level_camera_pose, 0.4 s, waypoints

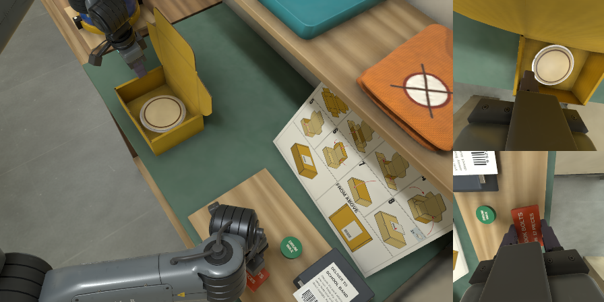R 40 748 146, 14 98 -10, -72 3 -69, 49. L -248 719 675, 12 99 8, 57 0 -82, 0. Base. Camera 1638, 0 87 50, 100 1 0
R510687286514598490428503431049 L438680419512599508557500418000 B500500500

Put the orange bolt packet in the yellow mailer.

R488676300530595512466523409045
